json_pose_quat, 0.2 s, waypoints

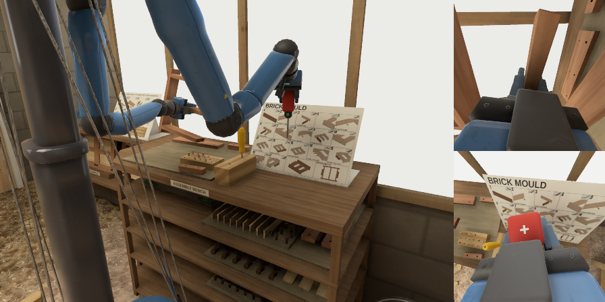R 642 -118 309, 59 36 -73, 52 -85 0, 46. L 555 383 234, 96 25 -16, -20 16 -97, 22. Base. Camera -261 -782 455, 63 72 -30, 74 -67 -3
{"right": {"position": [0.642, -0.118, 0.309], "rotation": [0.099, -0.894, -0.252, -0.357], "gripper": 0.046}, "left": {"position": [0.555, 0.383, 0.234], "rotation": [0.550, -0.552, 0.525, -0.341], "gripper": 0.022}, "base": [0.000, 0.000, 0.000]}

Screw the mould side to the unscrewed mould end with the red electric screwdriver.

{"right": {"position": [0.623, -0.066, 0.304], "rotation": [0.102, -0.893, -0.255, -0.357], "gripper": 0.037}, "left": {"position": [0.572, 0.358, 0.229], "rotation": [0.618, -0.462, 0.594, -0.227], "gripper": 0.000}}
